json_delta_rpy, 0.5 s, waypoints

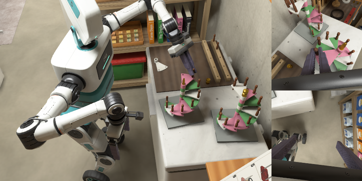R 338 -380 254, 0 0 -100, 0 -100 0, 128. L 569 91 243, 53 -33 -78, -51 -86 2, 11. Base. Camera 603 -910 1248, -21 62 -76, 96 26 -6

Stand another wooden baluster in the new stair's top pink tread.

{"left": {"position": {"x": 1.0, "y": -0.5, "z": -6.2}, "grip": 0.07}}
